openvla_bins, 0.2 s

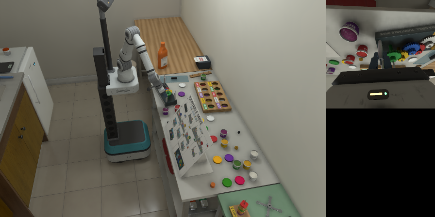R 21 -110 2122, 43 57 70, -30 -64 71, 14. Base. Camera 1462, 1 -74 -67

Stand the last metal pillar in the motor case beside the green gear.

128 129 129 128 128 128 23 128 128 128
